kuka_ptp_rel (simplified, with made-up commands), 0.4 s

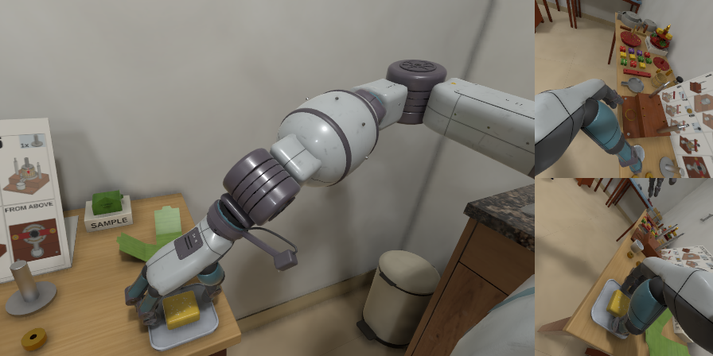R joints 134 8 -102 116 60 -50 32, 538 288 38, 25 -3 -97, 10 99 0, 68, tips 22 14 153, 30 103 155, 6 103 155. L joints -10 56 82 130 67 -93 112, 457 667 220, 69 -28 -67, 0 -92 39, 119, tips 21 13 152, 30 -130 154, 6 -130 154. Torso joints 273. Camera 193 370 453, 74 -50 -45, -53 -85 8

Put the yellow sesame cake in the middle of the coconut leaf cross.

R: PTP_REL {A1 -0.47, A2 0.04, A3 -0.26, A4 -0.14, A5 -0.56, A6 0.12, A7 -0.03}
R: GRIP(60.1)
R: SET_thumb({thumb_x -0.4, thumb_y 0.0, thumb_z 0.0})
R: SET_index({index_x 0.0, index_y -2.1, index_z 0.0})
R: SET_middle({middle_x 0.0, middle_y -3.0, middle_z 0.1})
